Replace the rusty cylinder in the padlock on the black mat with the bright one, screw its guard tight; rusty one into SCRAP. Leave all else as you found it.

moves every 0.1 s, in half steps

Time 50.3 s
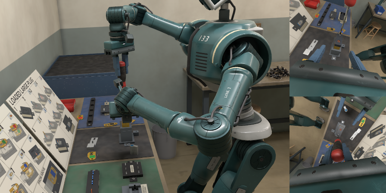C518 R475574541502600500437501422029e489523614 L479608520490558581599500512077e539584424

R500508500500378498500e489526496
R498508500500380498500e491524496
R498508500500382498500e491522498
R498508500500380498500e491522498
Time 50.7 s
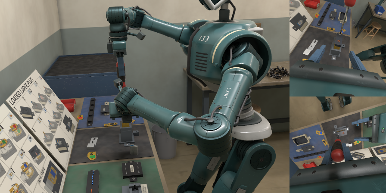C518 R475574541501600502519502402029e488527613 L479608520490558581599500512077e539584424

R500508500500388498500
R500508500500426498500
hold
R500508502500492500500
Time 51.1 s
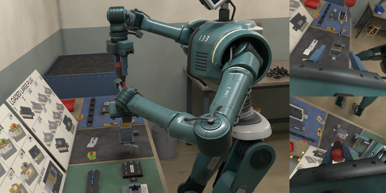C518 R475574541500600503566502425029e487529613 L479608520490558581599500512077e539584424

hold
hold
R498486502
R497468505500500498500 L498500500500498498503
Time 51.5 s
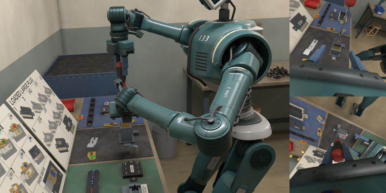C518 R475574541500600503567502426029e487529613 L479608520490558581599500512077e539584424

R490460522498506502500 L499500506494486491500
R480468545497514507500 L503500514485472485500
R469478573496524509500 L504500522477460476500
R460484591496530511500 L503498526474448470500
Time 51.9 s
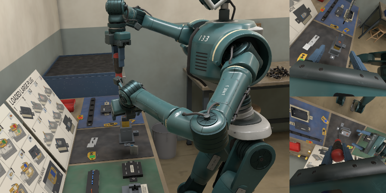C518 R471566550496600501559503419029e489527621 L479608523483566573595492530080e536581425

R456488600494534511500e535502587 L503498528474438468500
R453490607494538513500e542504590 L505498528474432468500
R452494609493542516500e545512585 L505496526475430474500
R450498609493546518500e548518582 L503496526475428478500
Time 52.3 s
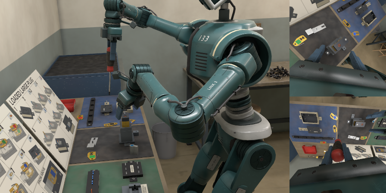C518 R461564572486599498534503406029e498529640 L480607528470583547568484572080e523578434

R450502609492550520500e549522574 L505496526479424484500
R451504607492552520500e549522566 L505494526479424488500
R456506600491550518500e545522555 L506492523480426494500
R460504589493544516500e539518544 L506492521483430497500e445474598
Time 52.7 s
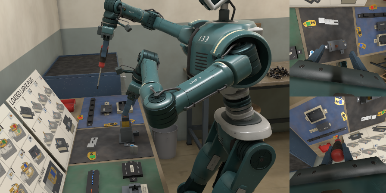C518 R451565595472596499497499400029e508534654 L481606534461591514519493598080e507576453

R470502569496532513500 L507494517488446500500e459458575
R480500546498522509500 L504496511490462500500e471458550
R490500522499512504500 L503498504496480499500e486474525
hold
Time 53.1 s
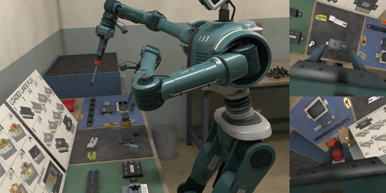C518 R446565606466594502480495402029e512536659 L482605537459591496490500599080e501569465

hold
L500500500500500500500
hold
hold
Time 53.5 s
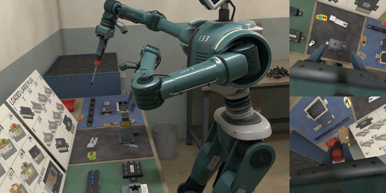C518 R446565606466594503480495402029e512536659 L482605537459591495488500599080e501568465

hold
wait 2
L494516499500502500500e499490496
L485532499500504500500e500486490
L483536497e502496491
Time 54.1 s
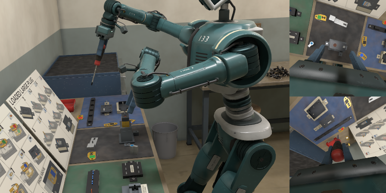C518 R446565606466594503480495402029e512536659 L481607537459591496489500599080e501567464

L484534499500502500500e503506495
L485530499
L489526498
L494514499
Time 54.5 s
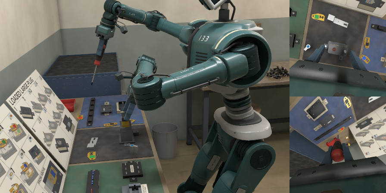C518 R446565606466594503480495402029e512536659 L477615536459591496490500600080e501569463

L498504500
hold
L502500500500500500460
L502500500500500500460
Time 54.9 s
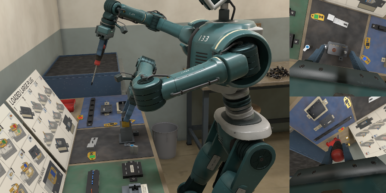C518 R446565606466594503480495402029e512536659 L477615536459591496491500600079e502569463

L500500500500500500460
L500500500500500500460
L500500500500500500460
L500500500500500500490
L500498500500500500490
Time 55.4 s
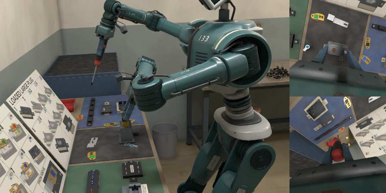C518 R446565606466594503480495402029e512536659 L477615536459591496490500600060e502569463

L500496500500500500490
L500492500
L500490500
L500490500
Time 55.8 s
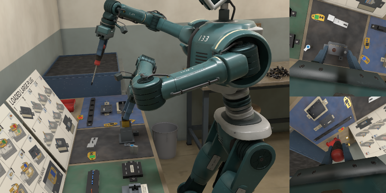C518 R446565606466594503480495402029e512536659 L477614536459591496490500600060e501568463

hold
L500496502
hold
hold
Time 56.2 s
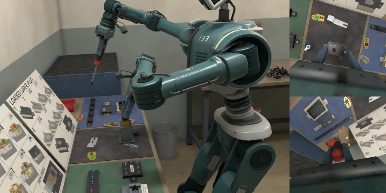C518 R446565606466594503480495402029e512536659 L477613536459591496490500600060e501568463

L498482498
L493468497
L469482496
L438508494
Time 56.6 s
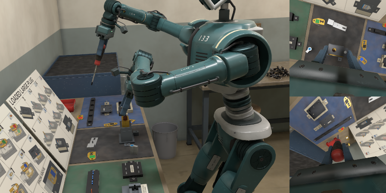C518 R446565606466594503480495402029e512536659 L473610536459591496490500600060e501566463

L413526490
L404532488
L398534487
L398534489
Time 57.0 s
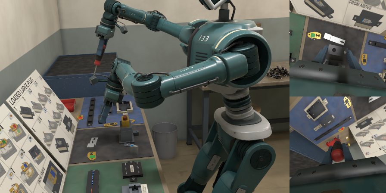C518 R446565606466594503480495402029e512536659 L455616534460591496490501600060e501567464

L398538489
L406542489
L431556493
L458566496
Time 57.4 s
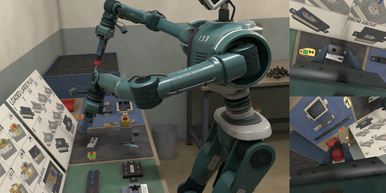C518 R446565606466594503480495402029e512536659 L435627531460591495490501600060e500570471

L479562498
L490548500
L496534501
L500524500
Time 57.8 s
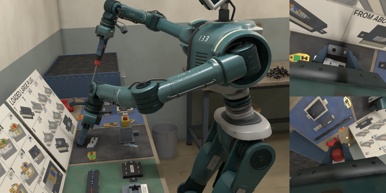C518 R446565606466594503480495402029e512536659 L432637531459591496491501600060e501575474

L502514502
hold
hold
L500502502502500500516
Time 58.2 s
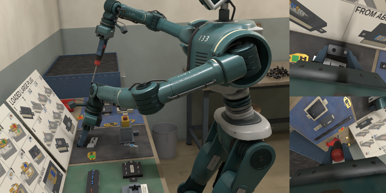C518 R446565606466594503480495402029e512536659 L433638531459591496491501600060e501576474

hold
hold
hold
hold
hold
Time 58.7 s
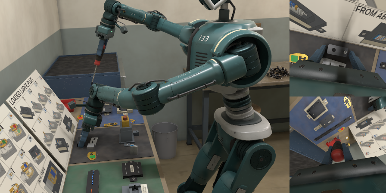C518 R446565606466594503480495402029e512536659 L433638531459591496491500600076e501576474

L506478499
L514452499500500500488
L529430503
L544420504500500498475
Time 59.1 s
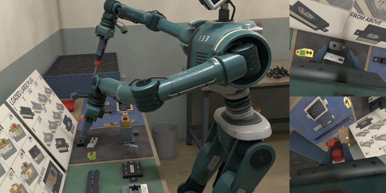C518 R446565606466594503480495402029e512536659 L437627532459591497491500600062e500572471

L556414506
L564416506498500500489
L576430506
L589446508
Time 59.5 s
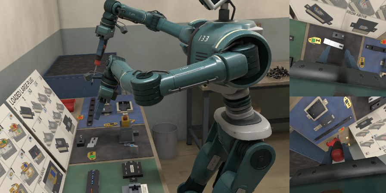C518 R446565606466594503480495402029e512536659 L452611533458591496491500600046e500565465

L599466508500500498500
L603478509e502492489
L600486510e501494494
L589490509
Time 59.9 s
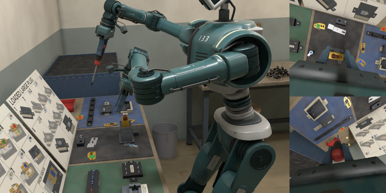C518 R446565606466594503480495402029e512536659 L470606534459591496491500600046e501564462

L568494505
L548498505e497490505
L525500503e496484503
L508500500e498492502
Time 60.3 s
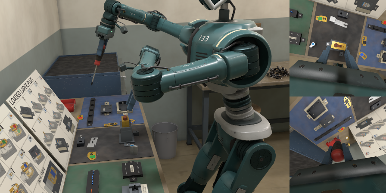C518 R446565606466594503480495402029e512536659 L481605535459591496491500600046e500562462

hold
hold
hold
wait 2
L492514500
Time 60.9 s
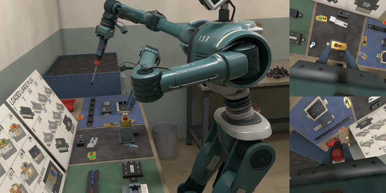C518 R446565606466594503480495402029e512536659 L481605535459591496491500600046e500562462

L485530499500498500500
L484536499
L485534499500498500500
L485530499
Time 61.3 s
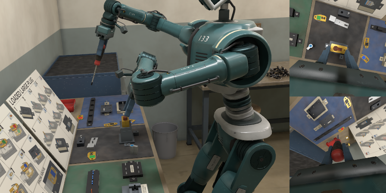C518 R446565606466594503480495402029e512536659 L478611535459591496490500599046e501565462

L489524498
L494514499
hold
hold
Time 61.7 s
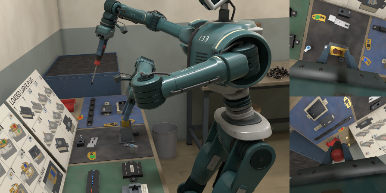C518 R446565606466594503480495402029e512536659 L476615535459591496489500599046e501567462

L500500500500500500460
L500500500500500500460
L500500500500500500460
L500500500500500500467
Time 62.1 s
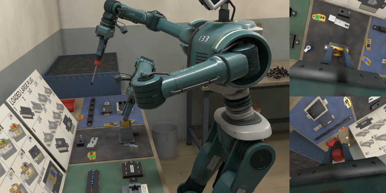C518 R446565606466594503480495402029e512536659 L476616535459591496489500599030e501567462

hold
hold
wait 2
L500482500
L498464502
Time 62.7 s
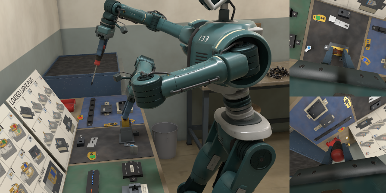C518 R446565606466594503480495402029e512536659 L476614535459591496489500599029e501566462

L491458506
L478468512
L452484523
L431502535
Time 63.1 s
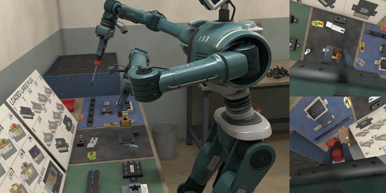C518 R446565606466594503480495402029e512536659 L469608538460591495489500599029e500563465

L416514542
L413524545
L416544542
L426562537
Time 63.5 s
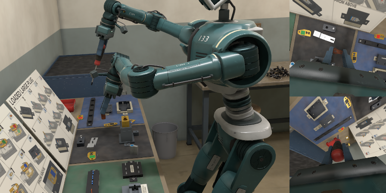C518 R446565606466594503480495402029e512536659 L453613547460591495489501599029e498564477

L439574530
L453574523
L470560516
L481544510
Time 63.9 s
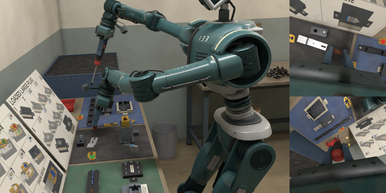C518 R446565606466594503480495402029e512536659 L442629552459591495489501599029e498570487

L491532506502500500500
L498524500
L500514500
hold
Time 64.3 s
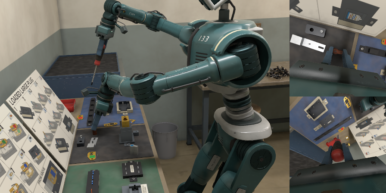C518 R446565606466594503480495402029e512536659 L442633552460591496489500599029e499573489

hold
hold
L500502500500500500517
hold
hold
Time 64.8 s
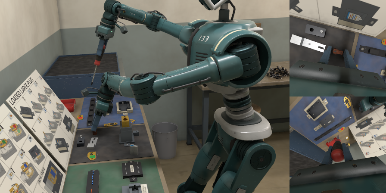C518 R446565606466594503480495402029e512536659 L442633552460591496489500599040e499573489

hold
hold
hold
L506476499500502500500
L514450497498506498500
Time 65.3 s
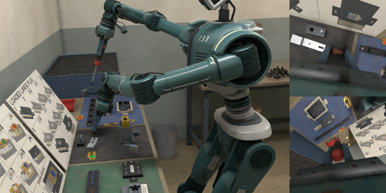C518 R446565606466594503480495402029e512536659 L442633552460591496489500599046e499572488

L523424483495520495500
L531416468492538489500
L536422454489552486500
L542440451489558486500
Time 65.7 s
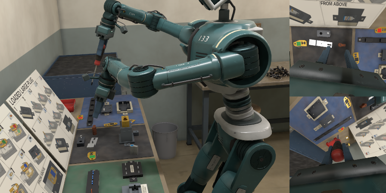C518 R446565606466594503480495402029e512536659 L448615546465594500514506599046e497563477

L546464451491560485500
L545486449491562485500
L543498447493564487500
L543500449496562491500
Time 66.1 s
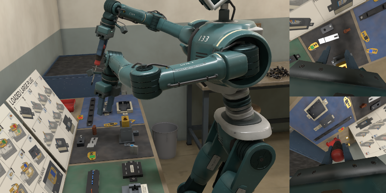C518 R446565606466594503480495402029e512536659 L458610536476597507557508582046e500560462

L544500451498562490500
L544500451498562490500
L543500449499562492500
L543500449501562494500
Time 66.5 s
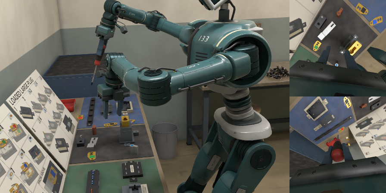C518 R446565606466594503480495402029e512536659 L467610525487598514588505548046e506561449

L544498451503562493500
L544498451503562495500
L543502449506564497500
L543510449507562497500
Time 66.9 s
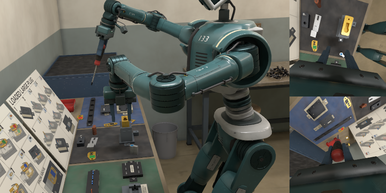C518 R446565606466594503480495402029e512536659 L477610514499598520600501503046e514561437

L540532454509558496500e541514458
L537552458508552499500e538518464
L527552468506538499500
L519540480504524499500
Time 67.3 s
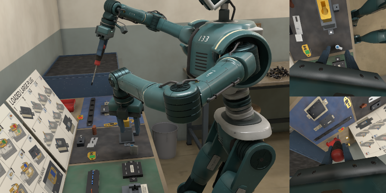C518 R446566606466594503480495402029e512536659 L484618506508597524595500470046e522565429

L508520490502512500500
hold
hold
L500500500500500500500
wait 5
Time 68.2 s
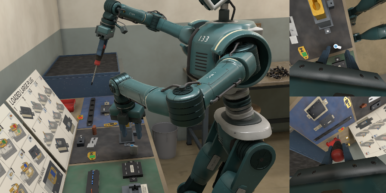C518 R446565606466594503480495402029e512536659 L485622504510596525592500462046e523566429

L500518502498504500500
L501536506496510501500
L501542508496510501500
L501538508498506500500
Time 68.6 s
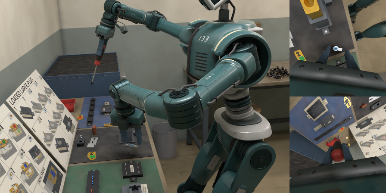C518 R446565606466594503480495402029e512536659 L486629505511597522590500457046e522569430

L503534506
L503528504
L501516504
hold
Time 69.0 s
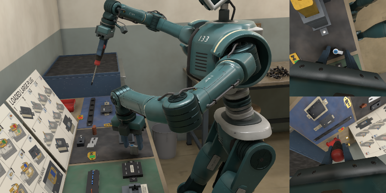C518 R446565606466594503480495402029e512536659 L486633506511597522590499456046e522571432

hold
L500498498500500502460
L500500498500500502460
L500500500500500500460
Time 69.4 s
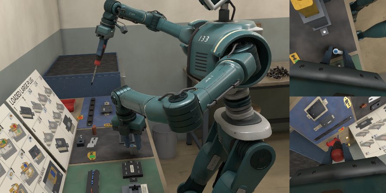C518 R446565606466594503480495402029e512536659 L486633506511597522590500456030e522571431

L500500502500500500467
hold
hold
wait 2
L498478502498494498500
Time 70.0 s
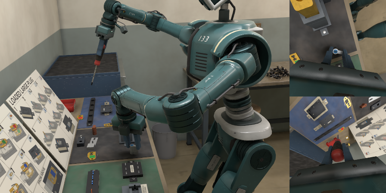C518 R446565606466594503480495402029e512536659 L486633506510597522590500456029e522571431

L498456509498484498500
L495444517496468499500
L493444526492450500500
L489442529489440498500
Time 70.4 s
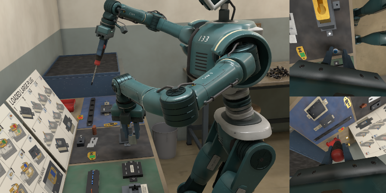C518 R446565606466594503480495402029e512536659 L485623510506598521598498478029e519567433

L491444530491440498500
L491450530492438500500
L491458530492438500500
L491468528494438499500
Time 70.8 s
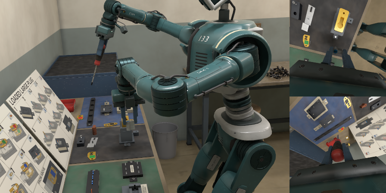C518 R446565606466594503480495402029e512536659 L483613515499599516598498518029e513562438

L491478528496436501500
L491488528496436503500
L491492530497436505500
L490494530499438504500e478490535
